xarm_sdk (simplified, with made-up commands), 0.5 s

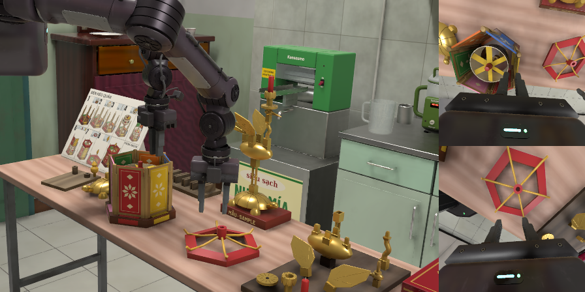R 507 -226 896, -1 1 -100, 93 -36 -1, 44. L 420 38 966, 1 0 -100, 50 -87 0, 14. Base. Camera 129 -1418 1392, 30 92 -26, 95 -30 4
right.set_servo_cartesian([507.3, -226.1, 895.8, -179.6, -0.2, 69.2])
right.set_gripper_position(341)
left.set_servo_cartesian([420.2, 37.9, 966.2, 179.9, -0.4, 30.1])
left.set_gripper_position(106)
base.move(0.0, 0.0, 0.0)

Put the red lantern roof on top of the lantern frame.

right.set_servo_cartesian([548.4, -174.0, 866.3, -180.1, 0.1, 69.4])
left.set_servo_cartesian([384.4, 148.4, 974.6, 180.1, -0.2, 30.1])
